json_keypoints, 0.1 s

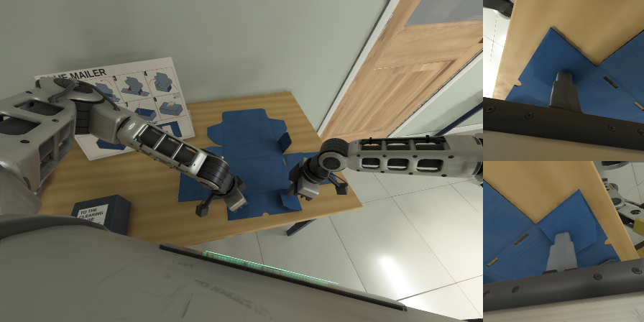R 350 -99 33, -9 24 -97, -99 7 11, 0. L 290 63 21, 9 -24 -97, 71 69 -11, 0. Base. Head 12 56. Camera 108 15 535, 55 11 -83, 21 -98 0
{"right": {"points": [360.3, -127.4, 148.7, 359.6, -99.2, 31.7, 339.8, -97.9, 33.8]}, "left": {"points": [278.7, 92.4, 137.2, 296.9, 70.3, 20.2, 282.7, 56.4, 22.3]}, "base": [0.0, 0.0, 0.000], "head": [0.208, 0.979]}

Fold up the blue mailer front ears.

{"right": {"points": [359.2, -123.2, 135.7, 358.3, -94.8, 18.7, 338.5, -93.4, 20.9]}, "left": {"points": [279.0, 92.2, 129.3, 297.1, 69.8, 12.4, 282.9, 55.9, 14.6]}}
